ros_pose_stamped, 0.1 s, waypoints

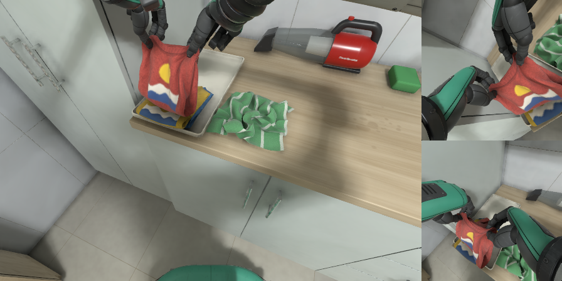R 539 41 1066, 0 56 -83, 98 -17 -11, 0, tips 16 43 122, 24 57 125, 6 55 123, -11 43 56, -22 42 51. L 575 136 1068, 20 19 -96, -85 53 -7, 0, tips 17 -45 122, 23 -62 124, 6 -55 125, -10 -43 56, -22 -42 51. Base. Head 0 46. Camera 131 0 1293, 60 0 -80, 0 -100 0
right_pose: {position: {x: 0.5392, y: 0.0409, z: 1.0659}, orientation: {x: -0.740, y: -0.605, z: -0.186, w: 0.227}}
right_gripper: {position: 0.0000}
right_thumb: {thumb_x: 0.0164, thumb_y: 0.0435, thumb_z: 0.1216}
right_index: {index_x: 0.0239, index_y: 0.0570, index_z: 0.1248}
right_middle: {middle_x: 0.0056, middle_y: 0.0548, middle_z: 0.1231}
right_ring: {ring_x: -0.0106, ring_y: 0.0434, ring_z: 0.0557}
right_little: {little_x: -0.0224, little_y: 0.0423, little_z: 0.0509}
left_pose: {position: {x: 0.5751, y: 0.1362, z: 1.0679}, orientation: {x: -0.484, y: 0.864, z: 0.033, w: 0.134}}
left_gripper: {position: 0.0000}
left_thumb: {thumb_x: 0.0171, thumb_y: -0.0447, thumb_z: 0.1223}
left_index: {index_x: 0.0232, index_y: -0.0617, index_z: 0.1239}
left_middle: {middle_x: 0.0058, middle_y: -0.0554, middle_z: 0.1252}
left_ring: {ring_x: -0.0098, ring_y: -0.0425, ring_z: 0.0562}
left_little: {little_x: -0.0222, little_y: -0.0422, little_z: 0.0509}
base: {forward: 0.0000, left: 0.0000, turn_left: 0.000}
head: {pan: 0.001, tilt: 0.801}

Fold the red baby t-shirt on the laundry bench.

right_pose: {position: {x: 0.5230, y: 0.0402, z: 1.0841}, orientation: {x: -0.738, y: -0.608, z: -0.200, w: 0.213}}
right_gripper: {position: 0.0002}
right_thumb: {thumb_x: 0.0174, thumb_y: 0.0554, thumb_z: 0.1167}
right_index: {index_x: 0.0221, index_y: 0.0491, index_z: 0.1217}
right_middle: {middle_x: 0.0054, middle_y: 0.0501, middle_z: 0.1209}
right_ring: {ring_x: -0.0098, ring_y: 0.0427, ring_z: 0.0563}
right_little: {little_x: -0.0220, little_y: 0.0423, little_z: 0.0509}
left_pose: {position: {x: 0.5599, y: 0.1353, z: 1.0852}, orientation: {x: -0.483, y: 0.865, z: 0.031, w: 0.133}}
left_thumb: {thumb_x: 0.0170, thumb_y: -0.0555, thumb_z: 0.1176}
left_index: {index_x: 0.0222, index_y: -0.0577, index_z: 0.1229}
left_middle: {middle_x: 0.0055, middle_y: -0.0465, middle_z: 0.1212}
left_ring: {ring_x: -0.0098, ring_y: -0.0426, ring_z: 0.0567}
left_little: {little_x: -0.0215, little_y: -0.0413, little_z: 0.0521}
base: {forward: 0.0005, left: 0.0005, turn_left: 0.000}
head: {pan: 0.009, tilt: 0.800}
